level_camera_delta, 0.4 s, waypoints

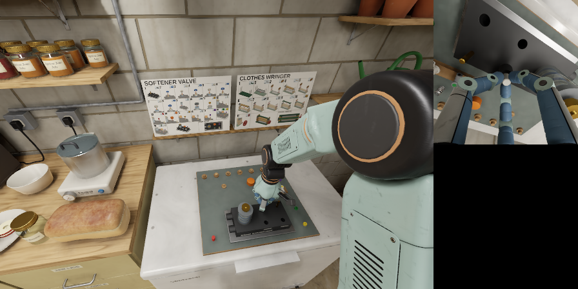R 180 600 374, 0 100 0, -99 0 -15, 9, tips 0 -12 146, 12 7 146, -10 6 147. Base. Camera 704, 0 63 78, 100 0 0

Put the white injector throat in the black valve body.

R500499500500500500498t500500500i500500500m500500500 B500500500
